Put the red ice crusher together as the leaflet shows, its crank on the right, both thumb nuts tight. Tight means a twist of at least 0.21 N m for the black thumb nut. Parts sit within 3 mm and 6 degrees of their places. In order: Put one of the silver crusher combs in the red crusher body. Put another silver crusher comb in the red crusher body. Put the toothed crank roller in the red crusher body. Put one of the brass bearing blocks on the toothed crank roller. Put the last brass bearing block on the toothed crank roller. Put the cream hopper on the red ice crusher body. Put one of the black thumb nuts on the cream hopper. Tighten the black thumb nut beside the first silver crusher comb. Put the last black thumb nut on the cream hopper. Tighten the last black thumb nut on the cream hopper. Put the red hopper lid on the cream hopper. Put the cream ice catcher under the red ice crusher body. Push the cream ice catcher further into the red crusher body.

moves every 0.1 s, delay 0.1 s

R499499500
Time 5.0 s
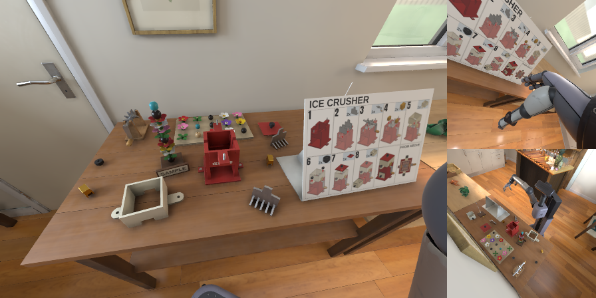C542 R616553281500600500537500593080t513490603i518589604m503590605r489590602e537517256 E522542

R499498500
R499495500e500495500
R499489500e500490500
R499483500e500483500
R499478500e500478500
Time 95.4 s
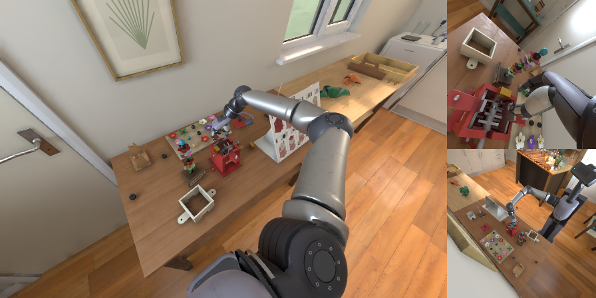C550 R497620366504600501402504481019t513517605i512562606m506536562r492534555e565565316 E465550

R512504508500525500500
R512504508500525500500
R512504508500525500500
R512504507500525501500
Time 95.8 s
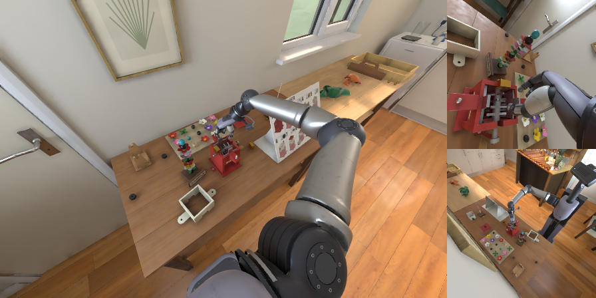C550 R501622369504600500401504510019t513517605i512562606m506536562r492534555e570567313 E465550

R512504507500525501500
R512504507500525500500
R512504508500525500500
R511504508500524500500
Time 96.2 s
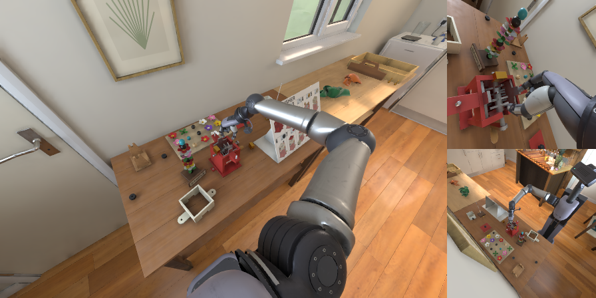C550 R505623372503600499407503538019t513517605i512562606m506536562r492534555e574569310 E465550

R512504508501525500500
R512505507501525500500
R512504507501525500500
R512504507500525501500
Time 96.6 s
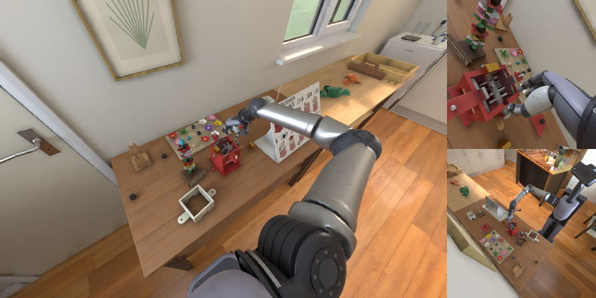C550 R510625375502600499424503565019t513517605i512562606m506536562r492534555e577571308 E465550

R512504508500525501500
R512504508500525500500
R512504508500525500500
R511504508501525500500
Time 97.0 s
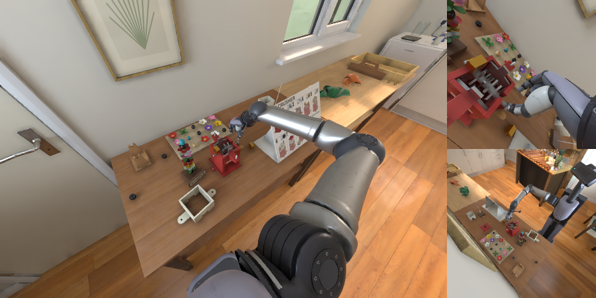C550 R514627378501600498442502582019t513517605i512562606m506536562r492534555e578572307 E465550

R512504508501525500500
R512504508501525500500
R512504508500525500500
R512505507500525500500
